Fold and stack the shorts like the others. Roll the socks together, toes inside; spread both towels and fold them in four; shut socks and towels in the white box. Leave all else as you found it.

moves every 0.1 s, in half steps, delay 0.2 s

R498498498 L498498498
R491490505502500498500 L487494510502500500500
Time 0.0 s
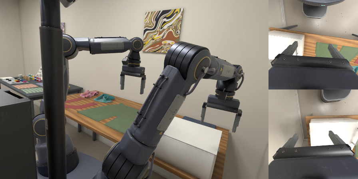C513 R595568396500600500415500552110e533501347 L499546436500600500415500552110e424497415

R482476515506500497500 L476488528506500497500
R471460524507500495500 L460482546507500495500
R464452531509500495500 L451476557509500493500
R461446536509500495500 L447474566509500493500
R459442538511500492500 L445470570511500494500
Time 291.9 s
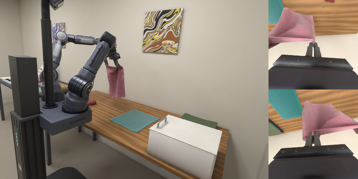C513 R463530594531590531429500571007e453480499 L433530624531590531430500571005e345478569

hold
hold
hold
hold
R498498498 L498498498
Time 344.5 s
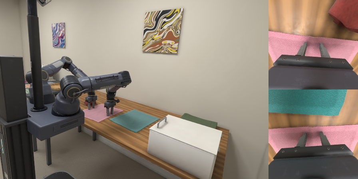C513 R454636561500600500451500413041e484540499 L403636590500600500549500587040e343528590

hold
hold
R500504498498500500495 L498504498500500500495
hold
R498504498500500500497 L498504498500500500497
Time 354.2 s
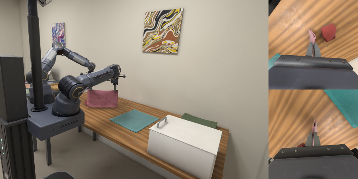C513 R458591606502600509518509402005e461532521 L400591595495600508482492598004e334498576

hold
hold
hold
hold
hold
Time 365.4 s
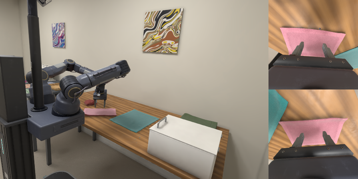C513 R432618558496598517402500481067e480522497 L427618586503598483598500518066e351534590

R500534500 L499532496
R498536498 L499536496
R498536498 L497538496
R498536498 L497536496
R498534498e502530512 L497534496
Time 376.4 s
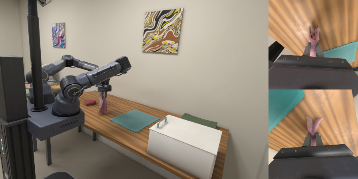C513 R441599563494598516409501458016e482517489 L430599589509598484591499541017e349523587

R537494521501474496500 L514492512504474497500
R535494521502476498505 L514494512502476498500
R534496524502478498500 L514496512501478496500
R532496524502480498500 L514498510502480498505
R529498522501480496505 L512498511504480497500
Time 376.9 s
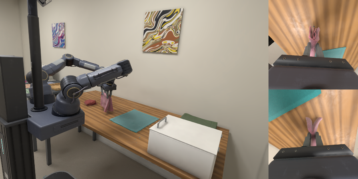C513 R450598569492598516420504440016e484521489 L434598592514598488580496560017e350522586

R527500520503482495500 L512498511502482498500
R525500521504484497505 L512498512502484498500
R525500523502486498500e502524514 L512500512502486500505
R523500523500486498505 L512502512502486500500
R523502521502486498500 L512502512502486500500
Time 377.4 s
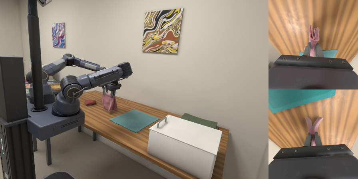C513 R458598575491598517431506428012e484526491 L438598595517598492569494572016e353521585

R521502519502486498505 L512502512502486500505
R521502517502488498500 L512502511502488500505
R517502518502490498500 L510502511502490500500
R517502518502490500500 L507502509502490498505
R514500516502492500500 L507502509502492498500
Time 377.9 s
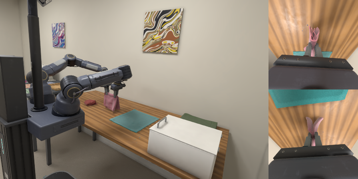C513 R463599581491598517439508421011e484529495 L441599598518598495561493579012e356522585

R512500512502492498500 L507500507502492500505
R507500505 L505500505
R502500500
R500498498500500500500
hold
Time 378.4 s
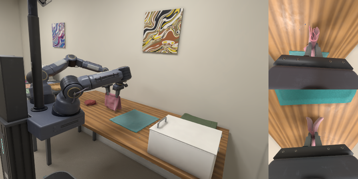C513 R466599584490598517444509418011e483531497 L443600600519598497556492582011e358523584

hold
hold
hold
hold
hold
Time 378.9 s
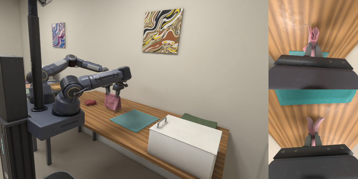C513 R466599584490598517444509418011e483531497 L443600600519598497557492582011e358523584

hold
hold
hold
hold
hold
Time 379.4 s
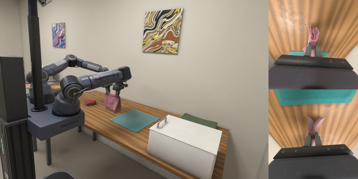C513 R466599584490598517444509418011e483531497 L443600600519598497557492582011e358523584

hold
hold
hold
hold
hold
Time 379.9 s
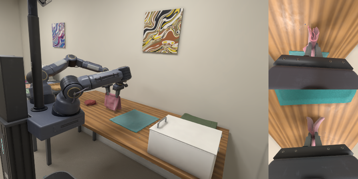C513 R466599584490598517444509418011e483531497 L443600600519598497557492582011e358523584

hold
hold
hold
hold
hold
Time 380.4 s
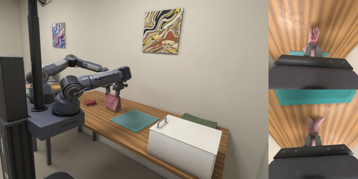C513 R466599584490598517444509418011e483531497 L443600600519598497557492582011e358523584

hold
hold
hold
hold
hold
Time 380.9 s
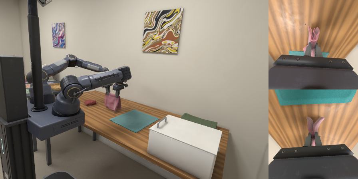C513 R466599584490598517444509418011e483531497 L443600600519598497557492582011e358523584

hold
hold
hold
R502500502505500495500 L500500502507500495500e492502503
R505502505513500490500 L503500506513500490500
R505502507516500488500 L503502508516500488500
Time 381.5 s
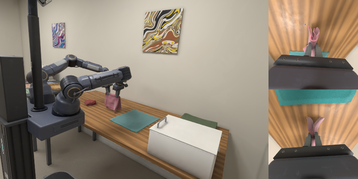C513 R466599584490598517444509418011e483531496 L443600600519598498556491582011e357523584

R503502508518500487500 L501502508518500487500
R503504506520500487500e510498482 L501506506520500487500
R503506504520500485500 L501506504520500487500
R502508502520500485500 L501506504520498487500
R502508500520500487500 L500508502520500487500
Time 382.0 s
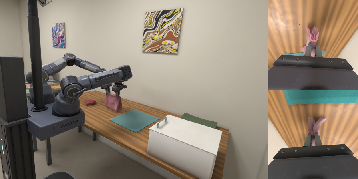C513 R467601586501595532446527421011e485529492 L445601602530595512555472579011e353518584

R499508496520500487500 L497508496520500487505
R495510493518500487500 L493512493520500487500
R490514485516500488500 L488512486518500487500e502480488
R487516480517500490500 L485514480515500490500
R483514476515500492505 L483514476513500492500
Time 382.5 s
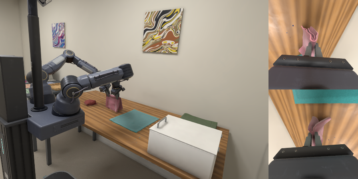C513 R467604586511587548450546427011e486526488 L444604601541587528550453573011e353512581

R482512474509500493500 L482514474509500495500
R482512474505500495500 L482514474505500495500
R482514474504500497500e509512491 L480512474504500497500
R482514472e509514491 L480512474
R482512472502500498500e507512493 L480510474502500500500
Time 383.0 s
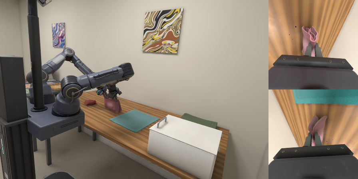C513 R463608580517581556453556432011e487526485 L440608595546582535547444568011e354509579

R482510472 L480510474
R482508474 L480510474502498498500
R485506476 L483508476
R487506480 L485506480502500500500
R492504487
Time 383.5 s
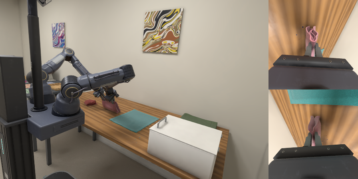C513 R459611573517581556454557432011e489528483 L436611589546581536546443568011e352510580

R495500495
L498498498
L498498498
hold
R500498498
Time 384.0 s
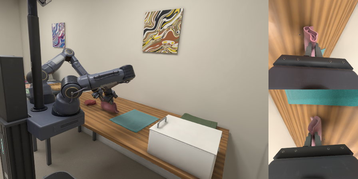C513 R457612571517581556454557432011e489528483 L434612587546581537546443568011e352510580

L498500498
R495504493 L493506493
R490512485 L488512486500500500500
R487520478 L485518480
R485522476500500500500 L483522476
R482524474 L483524476498500500500
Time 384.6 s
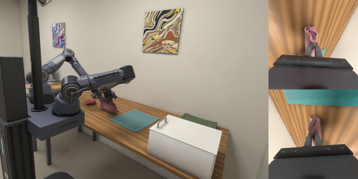C513 R456614569517581556454557432011e490530482 L433614585546581536547443568011e352512581

R480526472498500500500 L480526474
R480528472 L480528472498500502500
R480528471498500500500 L480530471
R482528470498500502500 L480528472498500502500
R480530472496500503500 L480530472
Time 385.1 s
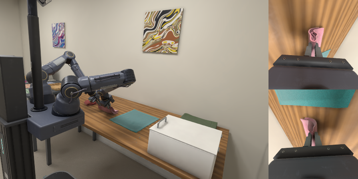C513 R451621562517582555453556431011e491536483 L428621578545582535547444568011e353517584

R482528474496500503500 L480528472496500503500
R482528472496500503500e504528499 L480528474496500503500
R484522474496500503500e504524497 L483522476496500503500
R485520478496500503500e502520500 L483520478496500503500
R487516482494500503500e500512502 L485518482496500503500
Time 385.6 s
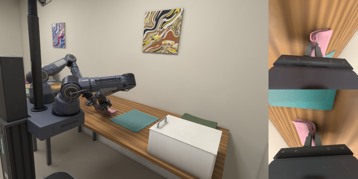C513 R447629555514584553452553430011e492542482 L424629571544584533548447570011e355524586

R488512484 L488514486496500503500
R492508489 L493506491
R497504494498500500500 L495502495
hold
hold
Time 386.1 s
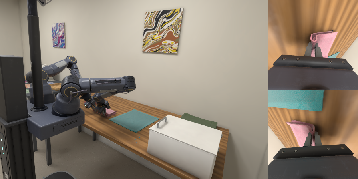C513 R444632552513585551451550429011e492545482 L422632568543585531549450571011e355526587

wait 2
R497496496500500500510 L498496498500500500510
R497494494500500500517 L495494497500500500517
R497492494 L495492495
R495492495500500500531 L495492495500498502531
R495494495 L495494497
